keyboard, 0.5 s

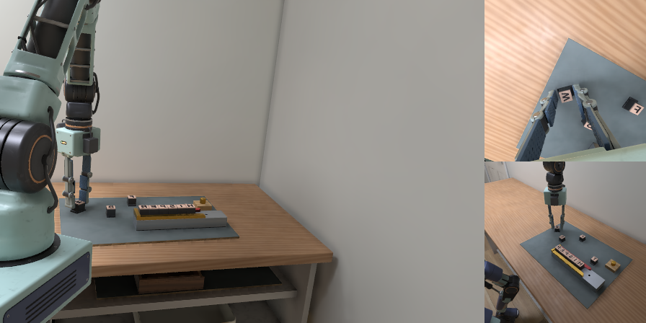R -376 439 1137, 1 100 0, 44 -1 90, 34. Camera 482, 3 25 97, 99 -12 0

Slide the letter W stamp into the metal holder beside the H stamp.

> f3 x22
